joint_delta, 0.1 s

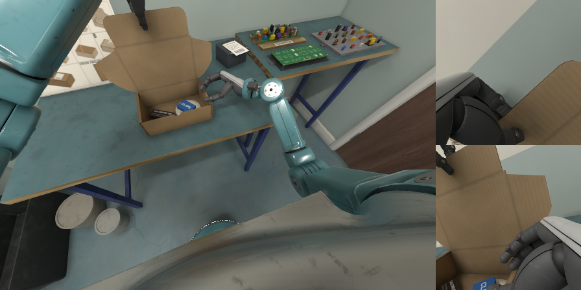R joints 31 15 -2 103 67 -58 19, 594 -118 869, 10 89 -45, 97 1 23, 31, tips 16 24 124, 21 70 126, 4 70 125. L joints 99 4 -59 78 23 -89 55, 695 9 1055, 38 1 -93, -93 -1 -38, 0, tips 16 -38 124, 22 -51 125, 4 -52 125. Torso joints 183. Base. Camera 185 -21 1219, 48 -17 -86, -33 -94 0

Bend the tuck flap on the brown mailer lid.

R495500498488499498490505t486493499i500500500m498498500 L484513487539463512525500t503472487i497518491m501509495 T499
